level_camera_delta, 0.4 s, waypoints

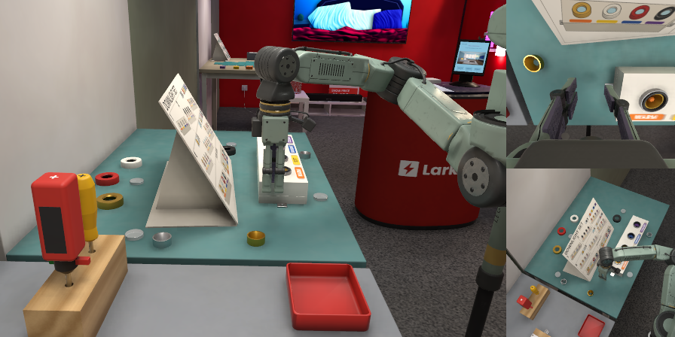R 50 328 840, 0 100 0, 0 0 100, 47. Base. Camera 413, 1 34 94, 100 -3 0

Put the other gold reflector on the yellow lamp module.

R469511390500500500505 B500500500
